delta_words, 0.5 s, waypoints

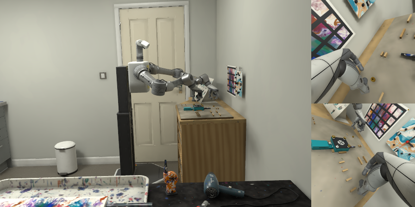R 334 413 2233, 0 100 0, 83 0 56, 6, tips 17 35 122, 18 67 124, 7 47 80, -10 44 71. L 558 464 2601, -1 100 0, -85 -1 52, 13, tips 16 -30 122, 18 -71 124, 7 -47 80, -11 -44 71. Base. Camera 1437, -1 18 98, 100 4 0

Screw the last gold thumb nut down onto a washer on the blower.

R right 0 close 1t500500500i500500500m500500500r500500499 L right 6 down 31 away 8 tipaway 0 open 1t500500500i500500500m500500500r500500500 B500500500
